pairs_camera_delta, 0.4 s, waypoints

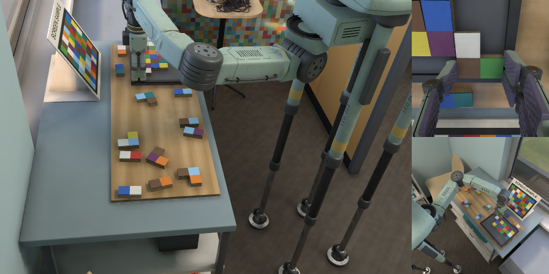R -221 -220 1475, -9 74 66, 15 67 -73, 55. Base. Camera 879, 9 -74 -66

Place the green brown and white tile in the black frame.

position x=-1 y=+1 z=+0 rotation rx=-0.1 ry=-0.2 rz=+0.0 grip=+15 | base forward=+0 left=+0 turn_left=+0.0
